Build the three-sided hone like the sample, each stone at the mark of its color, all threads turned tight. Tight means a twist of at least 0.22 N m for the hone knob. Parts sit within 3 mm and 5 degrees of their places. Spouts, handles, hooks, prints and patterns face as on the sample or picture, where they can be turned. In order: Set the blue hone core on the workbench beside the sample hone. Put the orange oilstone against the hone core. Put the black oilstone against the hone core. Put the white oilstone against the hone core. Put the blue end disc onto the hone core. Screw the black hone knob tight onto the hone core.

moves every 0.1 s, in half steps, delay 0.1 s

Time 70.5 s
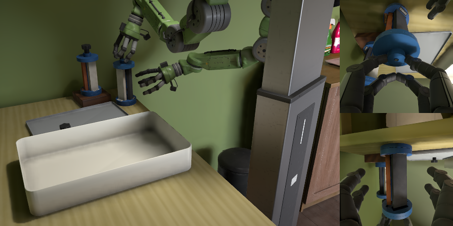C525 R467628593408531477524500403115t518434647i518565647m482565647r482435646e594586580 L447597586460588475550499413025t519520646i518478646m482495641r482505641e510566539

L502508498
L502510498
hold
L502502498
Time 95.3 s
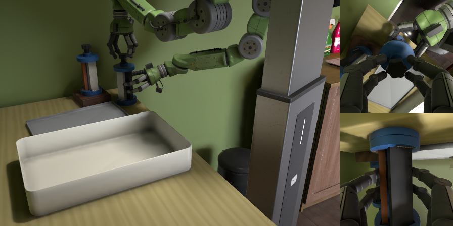C525 R452628589408531477524499403046t518467646i518529646m482532646r482468646e580584584 L450595589500600499595500468035t518526646i518474646m482474647r482525646e501556536

Ri502468486m502472492r502531489 L502498498500408502500
Ri502468486m502472492r502531489 L504498499500446500500t500496500i500505500m500505500r500495500
Ri502468487m502472492r502531489 L504498499500480500500t500496500i500505500m500505500r500495500
Ri502468487m502472492r502531489 Lt500496500m500505500r500495500
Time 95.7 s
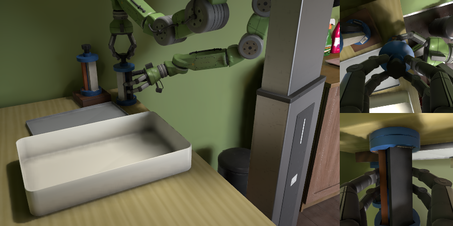C525 R452628589408531477524499403046t518467646i518529646m482532646r482468646e580584584 L450595589500600500598500522025t518520646i518480646m482480646r482520646e500559537

Ri502468486m502472492r502531489 Lt500496500i500505500m500505500r500495500
Ri502468486m502472492r502531489 Lt500496500i500505500m500501500r500500499
Ri501468486m502472492r502531489 L502498498500506500500t500499500i500501500m500502500r500498500
Ri501468487m502472492r502531489e498502502 L502500498500532500500t500495498i500508497m500510497r500490497e500490498
Ri501468487m502472492r502531489 L502500498500562500500t500490496i500514494m500516494r500483494
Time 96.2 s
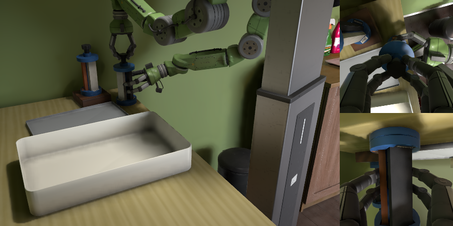C525 R452628589408531476524499403046t518467646i518529646m482532646r482468646e580584584 L450595589500600500598500521018t518517647i518483647m482482647r482518647e500559537

Ri501468486m502472492r502531489 L504498499500592500500i500515494r500483493
Ri501468486m502472492r502531489 L504498499500610500500
Ri501468486m502472492r502531489 L502498498502620500500t500491496i500515494m500515494r500483493
Ri501468487m502472492r502531489 L502496498502622500500t500490496i500517493m500517493r500482493
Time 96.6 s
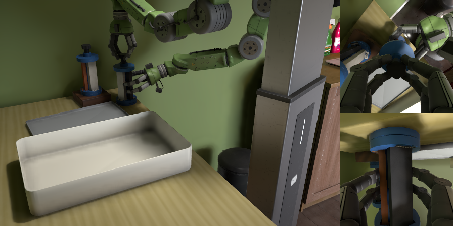C525 R452628589408531477524499403046t518467646i518529646m482532646r482468646e580584584 L450595589500600499592500461015t519515646i518484646m482484646r482516646e501556536

Ri501468487m502472492r501531489e498502502 L502498498500622500500t500488495i500519492m500519492r500480491e502472498
Ri501468486m502472492r501531489 L502498500500620500500i500520491m500520491r500479490
Ri501468486m502472492r501531489 L502498498500620500500t499488495
Ri501468487m502472492r501531489 L502496498500622500500
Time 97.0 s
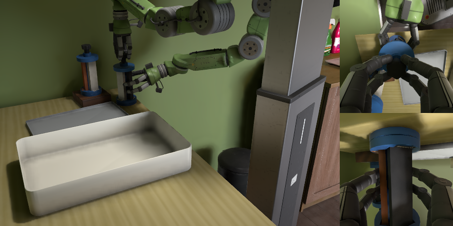C525 R452628589408531477524499403046t518467646i518529646m482532646r482468646e580584584 L450595589500600500528500404014t519515646i518485646m482485646r482516646e502551535

Ri501468487m502472492r501531489 L502496498500622500500
Ri501468487m502472492r501531489 L502498498500620500500
Ri501468486m501472492r501531489 L504498499500622500500
Ri501468486m501472492r501531489e497500503 L504496499500622500500e500472500
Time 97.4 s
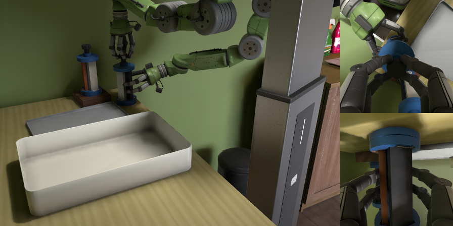C525 R451628589408531477524499403046t518467646i518529646m482532646r482468646e580584584 L450595589500600500444500417013t519515646i518485646m482485646r482516646e503547534

Ri501468487m501472492r501531489 L504496501500622500500
Ri501468487m501472492r501531489 L502496500500620500500
Ri501468487m501472492r501531489 L502498498500622500500
Ri501468487m501472492r501531489 L502498498500622500500e500492502
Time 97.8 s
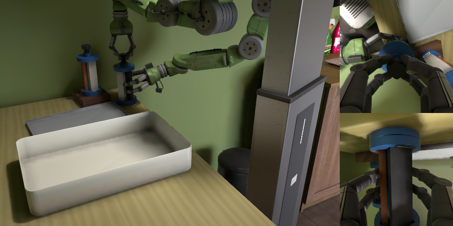C525 R452628589408531477524499403046t518467646i518529646m482532646r482468646e580584584 L450595589500600500400500491013t519515646i518485646m482485646r482516646e503542534

Ri501468487m501472492r501531489 L502496498500622500500e500500502
Ri501468487m501472492r501531489 L502496498500620500500e498504502
Ri501468487m501472492r501531489 L502496498500620500500
Ri501468487m501472492r501531489 L502496498502622500500e500500502
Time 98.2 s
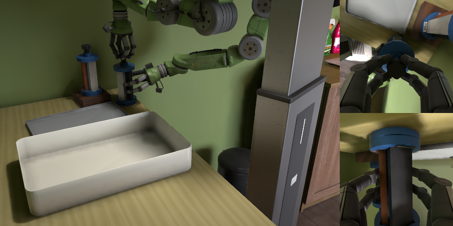C525 R452628589408531477524499403046t518467646i518529646m482532646r482468646e580585584 L450595588500600499430501571013t519515646i518485646m482485646r482516646e503542534

Ri501468487m501472492r501531489 L504498499502622500500e500504502
Ri501468487m501472492r501531489 L504498499500622500500e497500503
Ri501468486m501472492r501531489 L504496501500622500500e497498503
Ri501468486m501472492r501531489 L502496500500618500500t499491496i501515494m501515494r501484494
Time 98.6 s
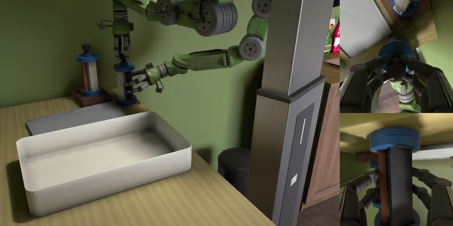C525 R452628589408531477524499403046t518467646i518529646m482532646r482468646e581585584 L450595588500600500511500599013t519515646i518485646m482485646r482516646e504541533

Ri501468487m501472492r501531489e498498502 L502496498500604500500t500497499i500505498m500505498r500494498e498502502
Ri501468487m501472492r501531489 L502496498502582500500t500501500i500499500m500499500r500501500
Ri501468487m501472492r501531489 L502498498502546500500t500501500i500499500m500499500r500501500
Ri501468487m501472492r501531489 L504498499500512500500t500502500i500499500m500499500r500502500
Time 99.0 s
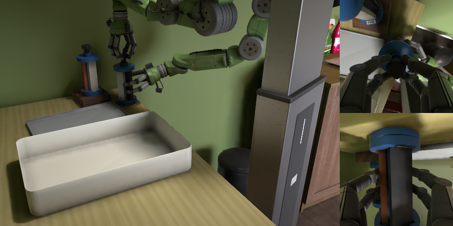C525 R452628589408531476524499403046t518467646i518529646m482532646r482468646e581585584 L450595589500600500576500565016t519515646i518484646m482484646r482517646e503541534

Ri501468486m501472492r501531489 L504498499500478500500t500503500i500498500m500498500r500502500
Ri501468486m501472492r501531489 L502498498500448500500t500506500i500494500m500494500r500505500
Ri501468487m501472492r501531489 L502498498500414502500t499508500i500491500m500491500r500508500
Ri501468487m501472492r501531489 L502498498500390502500i500493500m500493500r500506500
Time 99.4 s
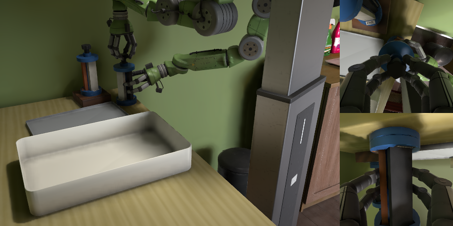C525 R452628589408531476525499403046t518467646i518529646m482532646r482468646e581585584 L450595589500600500568500573022t519519646i518481646m482481647r482520647e503542534

Ri501468487m501472492r501531489 L504500499500380500500i500497500m500496500
Ri501468486m501472492r501531489 L502498498500378500500i500499500
Ri501468486m501472492r501531489 L502498498500378500500
Ri501468487m501472493r501531490 L504498499500378500500
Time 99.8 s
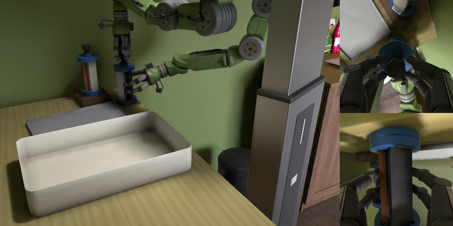C525 R452628589408531476525499403046t518467646i518529646m482532646r482468646e580585584 L450595589500600500491500600035t518525646i518475646m482474647r482525647e503547534

Ri501468487m501472492r501531489 L504498499500378500500
Ri501468487m501472492r501531489 L502498500500378500500
Ri501468487m501472492r501531489 L502498498498378500500
Ri501468487m501472492r501531489 L502498498498378500500
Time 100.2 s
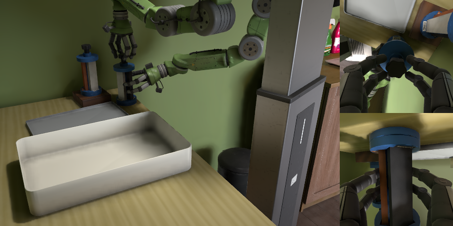C525 R452628589408531476525499403046t518467646i518529646m482532646r482468646e581585584 L450595589500600500417500556035t518526646i518474646m482474647r482526647e502552535

Ri501468487m501472492r501531489 L502498498500380502500
Ri501468487m501472492r501531489 L502498498500378502500e497508503
Ri501468487m501472492r501531489 L504498499500378500500
Ri501468486m501472492r501531489 L504500499500378500500e497502503
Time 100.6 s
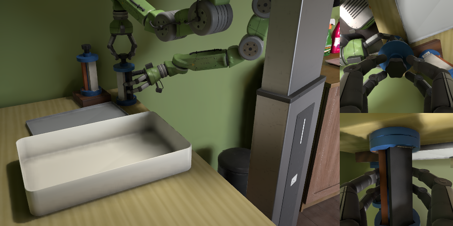C525 R452628589408531476525499403046t518467646i518529646m482532646r482468646e580585584 L450595588500600500404500471035t518526646i518474646m482474647r482526647e502555535

Ri501468486m501472492r501531489 L502500498500378500500e498498502
Ri501468487m501472492r501531489 L502498500500378500500e498496502
L502498498500378500500e498500502
L502498498500378502500e498502502
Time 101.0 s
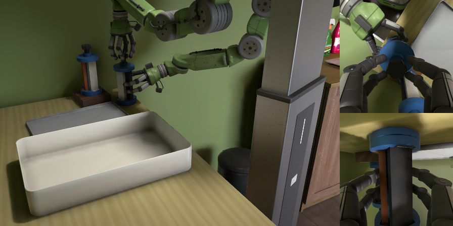C525 R452628589408531476525499403046t518467646i518529646m482532646r482468646e580584584 L450595589500600500463500407035t518526646i518474646m482474647r482526647e501555536

L502496498500378502500e500500502
L504498499500378500500e498498502
L504498499500378500500e498500502
L502498498500378500500e498500502
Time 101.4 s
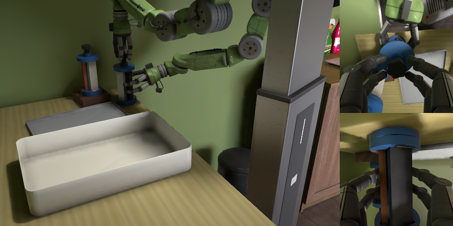C525 R452628589408531476525499403046t518467646i518529646m482532646r482468646e580584584 L450595589500600500549500413035t518526646i518474646m482474647r482526647e502555536

L502496498500378502500
L502498498500380502500t500498500i500502500m500503500r500497500
L502498500500390500500t500496500i500505500m500505500r500495500
L502498498500408500500
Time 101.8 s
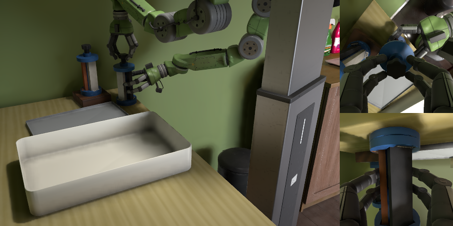C525 R452628589408531476525499403046t518467646i518529646m482532646r482468646e580584584 L450595589500600499598500482034t518525646i518475646m482474647r482525647e501557536

L502498498500444502500t500496500i500505500m500505500r500495500
Lt500496501i500505500m500505500r500495500
Li500505500m500505500r500495500
Lt500496500i500505500m500505500r500495500
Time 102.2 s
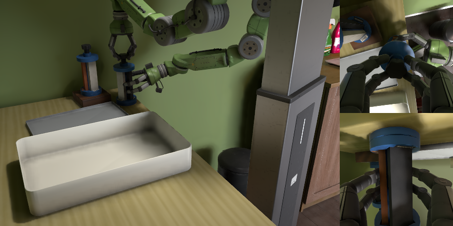C525 R452628589408531476525499403046t518467646i518529646m482532646r482468646e580584584 L450595589500600499597500526024t518520646i518480646m482480647r482519647e501559537

Lt500495500i500505500m500501500r500499500
L502498498500506500500t500497500i500499500
L502498498500530500500t500495498i500508497m500509497r500490497
L502498498502562500500t500491496i500515494m500516494r500483494
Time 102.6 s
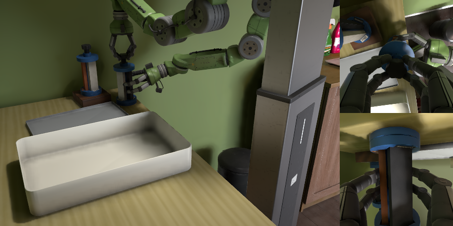C525 R452628589408531476525499403046t518467646i518529646m482532646r482468646e580584584 L450595589500600499597500524018t518517647i518483647m482482647r482518647e501559537

Re498502502 L504498499502592500500t500490495i500517493m500517493r500483493e503480497
L504498499500612500500t500491496i500515494
L504496499500622500500t500490496i500516493m500517493r500482492
L502496498500622500500t500489495i500518492m500519492r500481491
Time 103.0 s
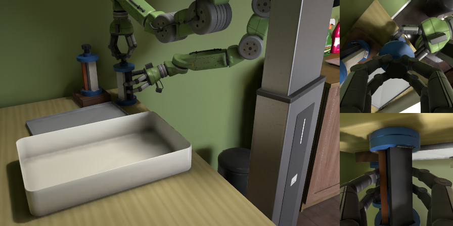C525 R452628589408531476525499403046t518467646i518529646m482532646r482468646e580584584 L450596589500600500594500465014t519515646i518485646m482484646r482516646e502556536

L502496498500622498500t500487495i500520491m500521491r500478490
L502496500500622500500
L502496500500622500500t499488495m500520491
L504496499500622500500
